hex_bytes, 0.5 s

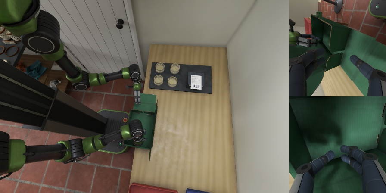R -102 1015 89, 11 97 22, 17 -24 96, 13, tips 0 -16 146, 12 14 147, -12 15 146. L -132 992 336, 3 55 -83, -2 83 55, 54, tips 0 36 146, 12 -35 147, -12 -35 147. Base. Camera 1881, -8 93 35, 100 9 0

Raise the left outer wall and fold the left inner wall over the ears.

82378C9D6800800800E59800800800800800800800800800886CB95018B47ED7F2878800800800800800800800800800800800800
